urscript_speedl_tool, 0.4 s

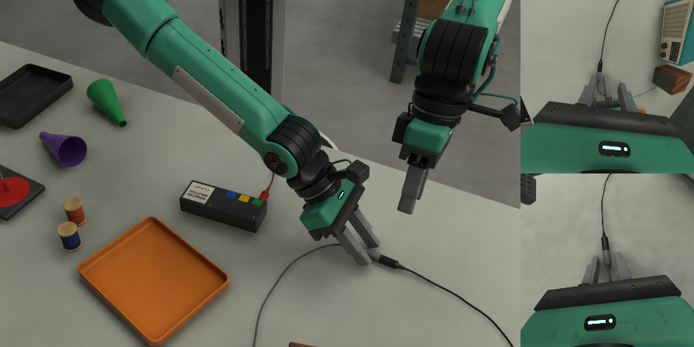R 168 667 535, 59 74 -32, -48 0 -88, 30. L 214 545 532, -13 95 -27, -46 -30 -83, 42. Camera 683, 0 69 73, 100 0 0

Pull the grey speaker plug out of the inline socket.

speedl(in_tool([0.000, -0.001, 0.006, -0.01, 0.00, -0.01]), a=5) # right
rq_move(186) # right
speedl(in_tool([0.000, 0.000, 0.000, 0.00, 0.00, 0.00]), a=5) # left
rq_move(158) # left
